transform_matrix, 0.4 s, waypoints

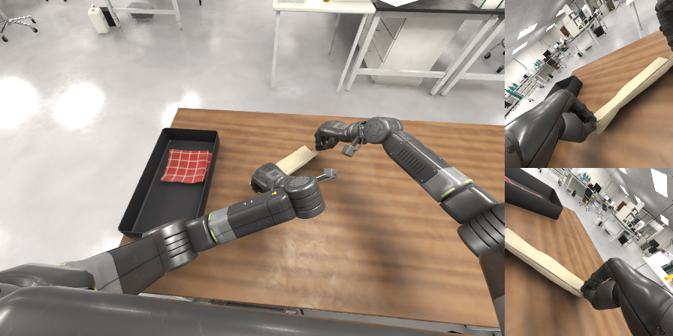R 582 -176 76, 12 13 -98, 68 71 17, 0, tips 13 45 123, 22 48 125, 5 52 126, -13 47 122, -27 49 109. L 408 -9 78, 15 11 -98, -79 -58 -18, 0, tips 16 -41 124, 22 -52 126, 6 -50 126, -13 -47 122, -28 -49 109. Base. Head 6 54. Camera 66 5 650, 58 6 -81, 10 -100 0
right matrix: -0.725 0.679 0.118 0.582 0.689 0.713 0.128 -0.176 0.002 0.174 -0.985 0.076; gripper: 0.000; thumb: 0.013 0.045 0.123; index: 0.022 0.048 0.125; middle: 0.005 0.052 0.126; ring: -0.013 0.047 0.122; little: -0.027 0.049 0.109
left matrix: 0.592 -0.792 0.145 0.408 -0.806 -0.582 0.111 -0.009 -0.003 -0.183 -0.983 0.078; gripper: 0.000; thumb: 0.016 -0.041 0.124; index: 0.022 -0.052 0.126; middle: 0.006 -0.050 0.126; ring: -0.013 -0.047 0.122; little: -0.028 -0.049 0.109
base: 0.000 0.000 0.000
head: 0.100 0.948

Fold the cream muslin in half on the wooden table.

right matrix: -0.725 0.678 0.122 0.580 0.689 0.713 0.133 -0.178 0.003 0.180 -0.984 0.072; thumb: 0.021 0.079 0.101; index: 0.018 0.026 0.114; middle: 0.005 0.038 0.119
left matrix: 0.592 -0.792 0.149 0.405 -0.806 -0.582 0.111 -0.012 -0.002 -0.186 -0.983 0.074; thumb: 0.021 -0.080 0.100; index: 0.018 -0.026 0.113; middle: 0.005 -0.037 0.119
